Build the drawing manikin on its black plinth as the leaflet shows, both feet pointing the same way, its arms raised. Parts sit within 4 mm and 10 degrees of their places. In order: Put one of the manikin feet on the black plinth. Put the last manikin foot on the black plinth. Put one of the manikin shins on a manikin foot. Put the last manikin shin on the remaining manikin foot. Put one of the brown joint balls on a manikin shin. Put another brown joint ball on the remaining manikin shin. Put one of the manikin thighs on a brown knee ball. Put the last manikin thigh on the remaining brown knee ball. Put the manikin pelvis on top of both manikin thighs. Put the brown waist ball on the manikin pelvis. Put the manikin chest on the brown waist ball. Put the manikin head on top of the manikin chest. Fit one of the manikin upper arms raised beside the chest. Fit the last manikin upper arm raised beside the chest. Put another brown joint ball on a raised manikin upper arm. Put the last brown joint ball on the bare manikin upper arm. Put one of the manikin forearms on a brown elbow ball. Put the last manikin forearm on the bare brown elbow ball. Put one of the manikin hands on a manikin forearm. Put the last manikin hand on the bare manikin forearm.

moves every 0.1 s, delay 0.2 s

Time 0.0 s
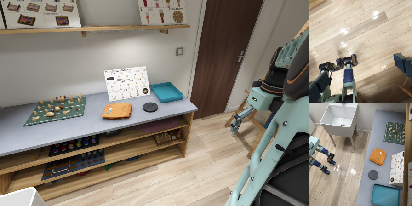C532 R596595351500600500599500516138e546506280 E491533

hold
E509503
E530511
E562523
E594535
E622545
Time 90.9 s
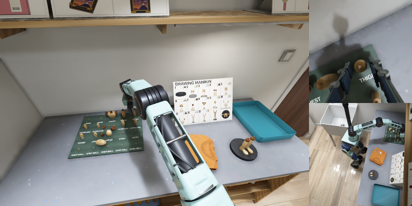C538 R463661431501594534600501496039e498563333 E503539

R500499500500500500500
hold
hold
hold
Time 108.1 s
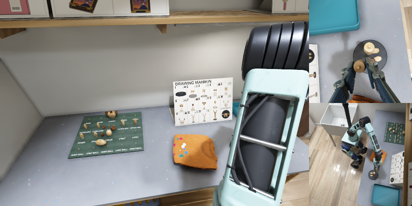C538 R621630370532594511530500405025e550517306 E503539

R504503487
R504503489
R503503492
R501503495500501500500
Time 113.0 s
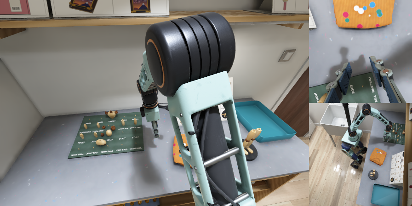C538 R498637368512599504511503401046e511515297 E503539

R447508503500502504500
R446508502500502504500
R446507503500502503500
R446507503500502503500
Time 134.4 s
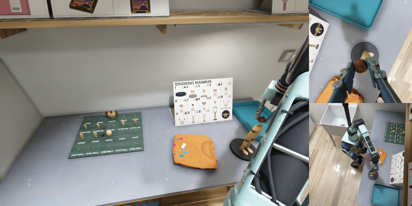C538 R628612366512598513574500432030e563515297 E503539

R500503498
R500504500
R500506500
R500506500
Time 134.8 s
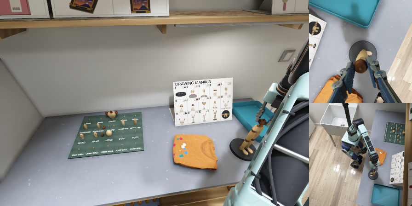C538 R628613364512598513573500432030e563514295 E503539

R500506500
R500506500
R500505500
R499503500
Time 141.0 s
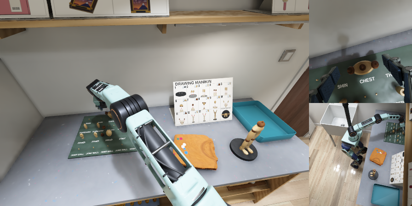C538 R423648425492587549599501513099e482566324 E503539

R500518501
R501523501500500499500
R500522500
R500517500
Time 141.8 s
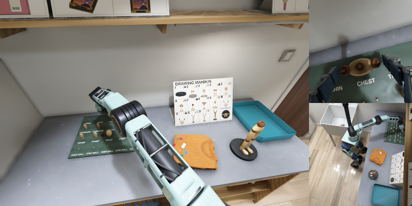C538 R423660426493587549599500513099e481573326 E503539

R500500500500500500460
R500500500500500500460
R500500500500500500460
R500500500500500500460
R500500500500500500490
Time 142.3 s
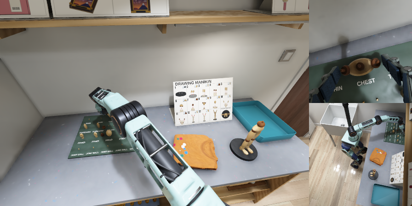C538 R423660426493587549599500513092e481573326 E503539

R500500500500500500490
R500500500500500500490
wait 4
R500488500
R503475499
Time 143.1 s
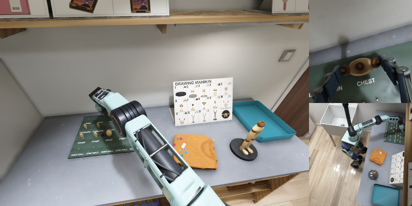C538 R423660425493587549599500513086e481573326 E503539

R515464495500499500500
R528460491
R540463488499499500500
R546470486499499500500
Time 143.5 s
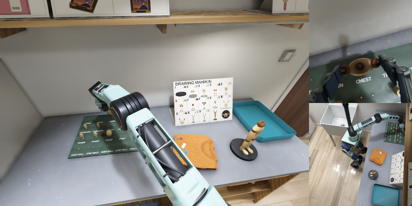C538 R427649424492587549599500514086e483564324 E503539

R549476485
R550478484
R550480484499499499500
R551480484e537466486
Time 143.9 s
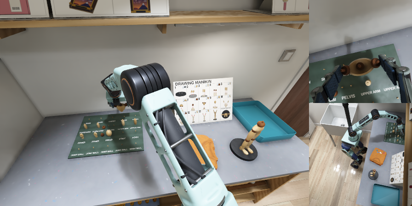C538 R447636418491586550599501516086e495539318 E503539

R551480484499499500500e538470485
R550480485499499500500
R550480485
R549480485499499499500
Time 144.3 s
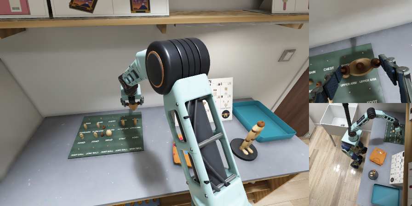C538 R469627411490586549598501518086e510524311 E503539

R550481485
R550482484499499500500
R550483485499498500500
R551483485
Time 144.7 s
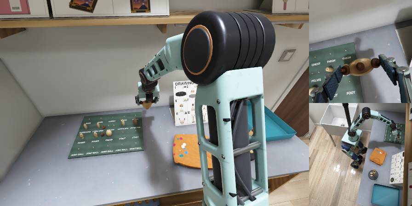C538 R491618405490586549598500519086e524514301 E503539

R551484485499499500500
R551485484
R552485484499499500500
R552486484
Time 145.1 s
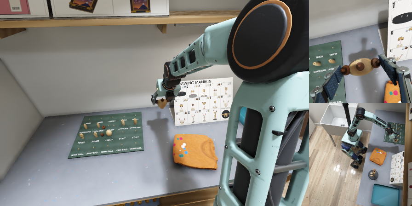C538 R513611398489587549598501521086e536508291 E503539

R552487485500499500500
R552488484
R552489484500499500500
R552490484
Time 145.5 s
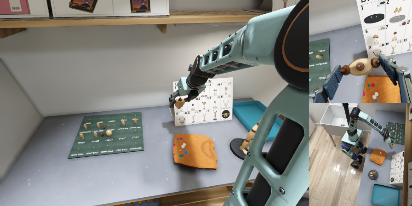C538 R536605391488587549597501523086e543504280 E503539

R553491484499498499500
R553491483
R553492483500499500500
R553493484500499500500
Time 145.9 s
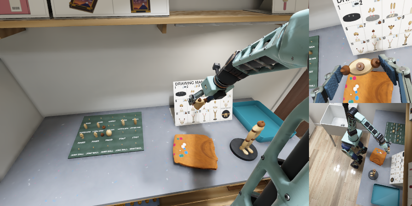C538 R559600384487587548597501525086e546503274 E503539

R553494484
R553494484500499500500
R553494484
R554495483500499499500
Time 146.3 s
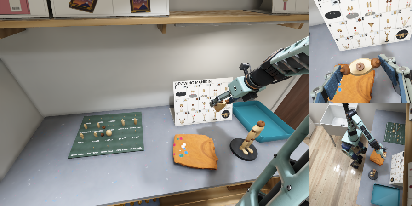C538 R582597377486587548596501526086e550504273 E503539

R553495484500499499500
R553495483500499500500
R552498484e529509502
R550501485500499500500
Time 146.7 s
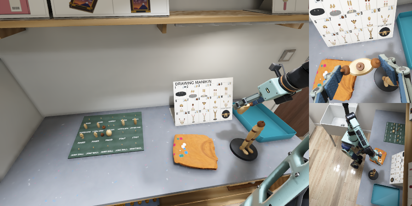C538 R605595370485587548596501528086e559506274 E503539

R536506489
R521510494
R509508497
hold
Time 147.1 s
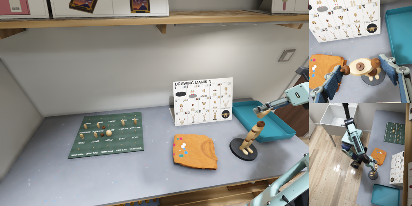C538 R624596365484587547595502530086e571510276 E503539

hold
hold
R504502500
R508503499500499499500
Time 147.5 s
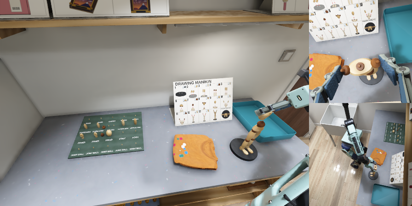C538 R625598364485587548596501529086e572511276 E503539

R509504499
R506504499
R503503499
R502503500
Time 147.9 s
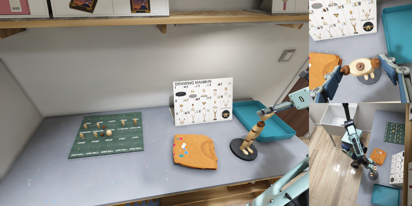C538 R628599364485587547595500530086e574512277 E503539

R501504500
R500505500
R500506500
R500506500
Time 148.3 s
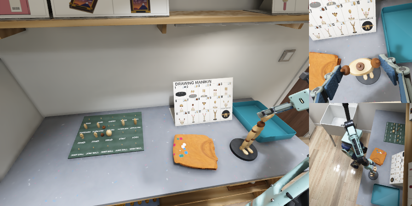C538 R629601364485587547595500530086e575513277 E503539

R500506500
R500505500
R500503500
hold
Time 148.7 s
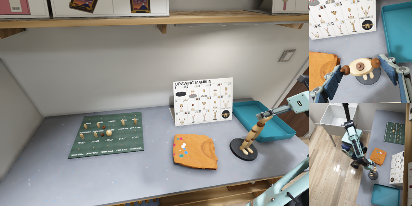C538 R629603364485587547595500530086e576513277 E503539

hold
R500500500
hold
hold
hold
R500500501500500500510
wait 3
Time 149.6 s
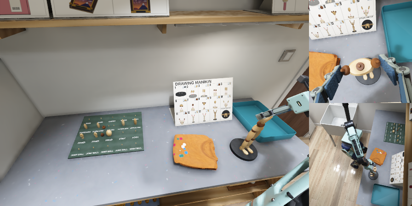C538 R629604364485587547595500530086e576513277 E503539

hold
hold
hold
hold
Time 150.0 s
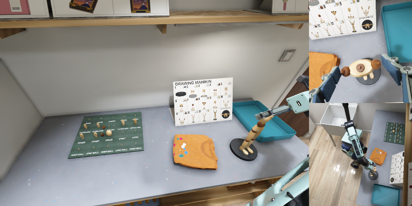C538 R629604364485587547595500530096e576513277 E503539

R500490499
R498478499
R491468500498499499500
R480468503496498498500
R464478506496497497500
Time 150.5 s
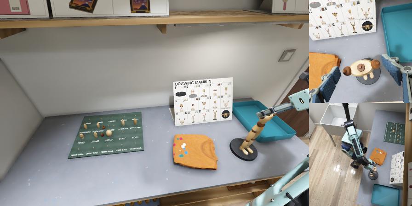C538 R629599364485587548595500530096e574512277 E503539

R451491506496497497500
R446501507497497498500
R446506507497498499460
R446508507497498499460
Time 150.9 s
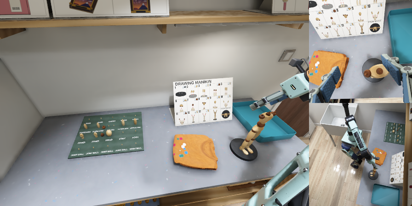C538 R614590365487590542594498534096e563507275 E503539

R445508507496497498460
R446509506496497498461
R446509506497497498500
R446509506497498499500
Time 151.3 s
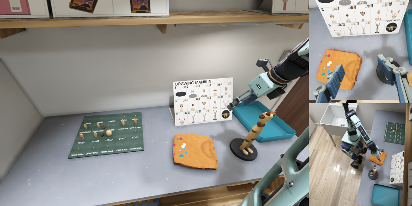C538 R590593368488592538593497537072e552504272 E503539

R446509507496498499500
R447511507496497498500
R447511507497497498500
R446512506497497499500
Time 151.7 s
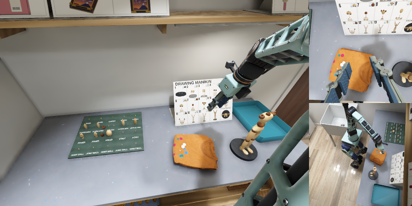C538 R567597371490594532592496540046e545502271 E503539

R447513507496497499500
R447515507496497499500
R447515507497498499500
R447515507497498499500
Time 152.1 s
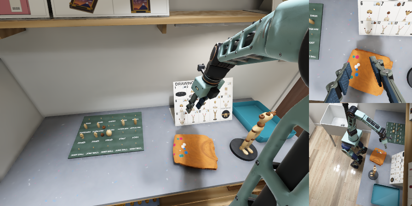C538 R543602374492596527590496544046e542503274 E503539

R447517507497497499500
R448518507497497499500
R448518506497497499500
R448519506497498499500e493513532
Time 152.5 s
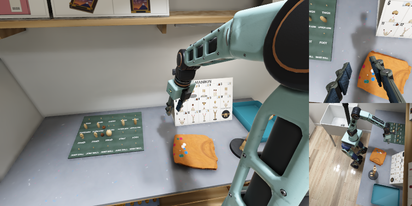C538 R520609376493597521588496547046e541505283 E503539

R449520506497498499500
R450520507497497499500
R448521506497497499500
R449522506497498499500
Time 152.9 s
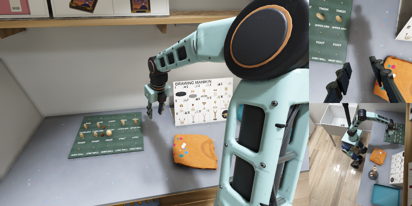C538 R498617379495599516586497550046e537511297 E503539

R451522506497497499500
R451523506498497499500
R450523507498498499500
R449523507497498500500
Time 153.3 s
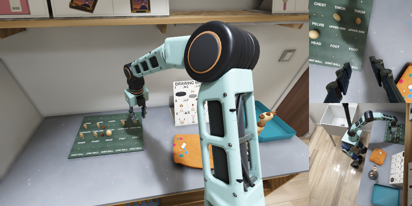C538 R475627382497599510584498554046e527520311 E503539

R450523507497497500500
R450523506498497499500
R449524506498498499500
R452526506498498500500
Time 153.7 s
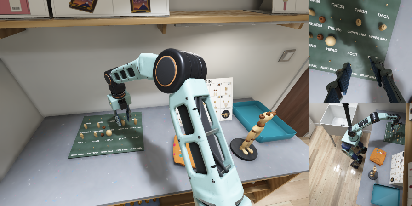C538 R454637384498600505582499557046e512534322 E503539

R457528506498498500500
R470525504498498500500
R482519502
R493510502
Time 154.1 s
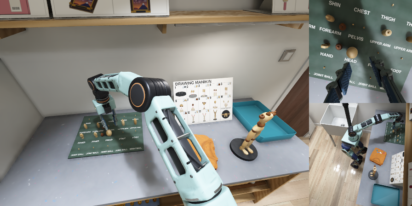C538 R433648387500600500580500560046e495555328 E503539

hold
hold
hold
R500500500500499500500
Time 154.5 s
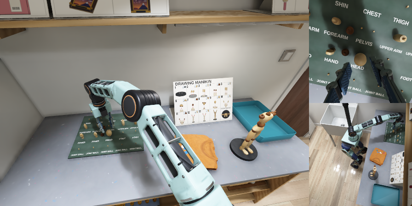C538 R428654387500600499580501560046e490562329 E503539

R500501500
R500508499
R500515499
R500520499
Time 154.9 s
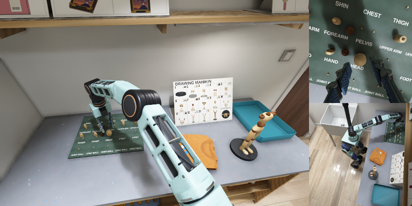C538 R428654387500600499579501561046e491562329 E503539

R500520499
R500515500
R500509500
R500504500
